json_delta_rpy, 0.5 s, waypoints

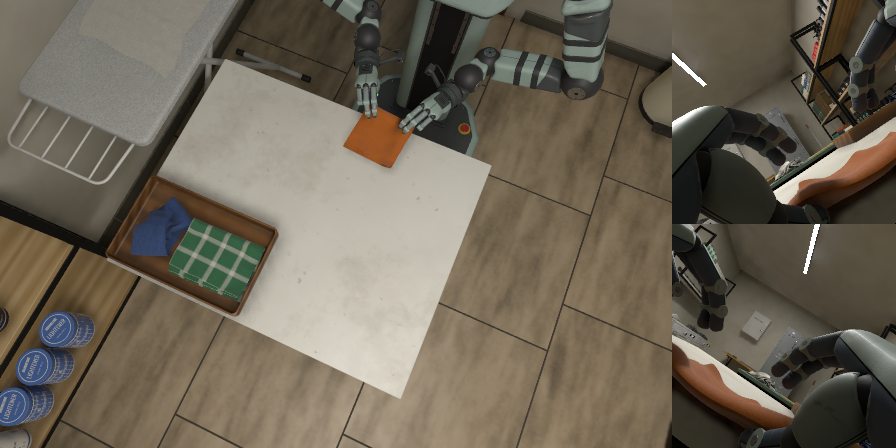R 325 -77 31, 71 43 -56, 60 5 80, 45, tips 13 10 104, 20 68 105, 5 69 105, -8 34 56. L 330 13 34, 71 -45 -54, -59 5 -81, 45, tips 13 -10 104, 20 -68 105, 5 -68 105, -8 -33 56. Base. Camera 885 79 1065, -24 -11 -96, -41 91 -1

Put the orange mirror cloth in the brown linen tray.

{"right": {"position": {"x": 0.1, "y": 0.4, "z": 2.1}, "rotation": {"roll": 0.2, "pitch": -0.3, "yaw": 0.0}, "grip": 0.55, "thumb": {"thumb_x": 0.1, "thumb_y": 1.9, "thumb_z": 0.0}, "index": {"index_x": 0.0, "index_y": -1.4, "index_z": 0.0}, "middle": {"middle_x": 0.0, "middle_y": -1.5, "middle_z": 0.0}, "ring": {"ring_x": 0.0, "ring_y": 0.2, "ring_z": -0.2}}, "left": {"position": {"x": 1.6, "y": 0.4, "z": 2.5}, "rotation": {"roll": 0.0, "pitch": -0.1, "yaw": 0.0}, "grip": 0.55, "thumb": {"thumb_x": 0.1, "thumb_y": -1.9, "thumb_z": 0.0}, "index": {"index_x": 0.0, "index_y": 1.4, "index_z": 0.0}, "middle": {"middle_x": 0.0, "middle_y": 1.5, "middle_z": 0.0}, "ring": {"ring_x": -0.1, "ring_y": -0.2, "ring_z": -0.5}}}
